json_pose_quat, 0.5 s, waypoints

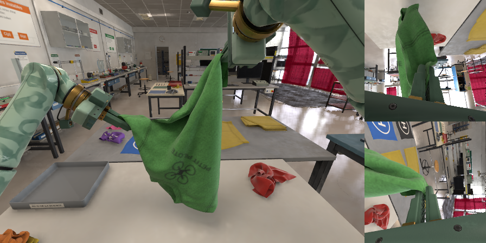R 571 -129 569, 93 0 -37, 37 0 93, 4. L 602 132 383, 13 -78 -61, 96 -5 27, 3. Base. Head -3 22. Camera 178 -5 563, 93 -5 -38, -5 -100 0
{"right": {"position": [0.571, -0.129, 0.569], "rotation": [0.395, 0.586, 0.586, 0.396], "gripper": 0.004}, "left": {"position": [0.602, 0.132, 0.383], "rotation": [0.380, 0.689, 0.576, -0.223], "gripper": 0.003}, "base": [0.000, 0.000, 0.000], "head": [-0.053, 0.384]}

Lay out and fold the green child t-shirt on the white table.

{"right": {"position": [0.619, -0.173, 0.522], "rotation": [0.364, 0.604, 0.605, 0.370], "gripper": 0.006}, "left": {"position": [0.632, 0.160, 0.479], "rotation": [0.438, 0.653, 0.614, 0.069]}, "head": [-0.054, 0.387]}
